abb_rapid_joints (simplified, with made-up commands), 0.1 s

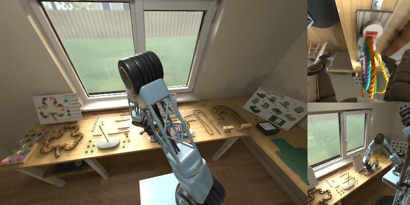R joints -32 36 -9 127 -41 41 63, 513 47 107, -2 -57 -82, 100 -4 0, 141, tips 0 -83 176, 30 125 157, 0 81 178, -30 125 157. Torso joints 504. Base. Camera 24 188 905, 75 -14 -65, -19 -98 0
MoveAbsJ [-32.2,36.4,-9.4,127.2,-40.8,41.1,63.3], v10, fine, tool0;
g_MoveTo 140.5;
Set_thumb [0.0,-82.9,175.9];
Set_index [30.3,124.9,156.8];
Set_middle [0.0,80.9,177.8];
Set_ring [-30.3,124.6,156.9];
Set_torso [504.3];
Set_base [0.0,0.0,0.0];

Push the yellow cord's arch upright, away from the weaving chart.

MoveAbsJ [-32.4,36.3,-9.5,127.5,-40.9,40.9,63.5], v20, fine, tool0;
Set_thumb [0.0,-83.1,175.9];
Set_index [30.3,124.9,156.9];
Set_middle [0.0,81.0,177.7];
Set_ring [-30.3,124.4,156.8];
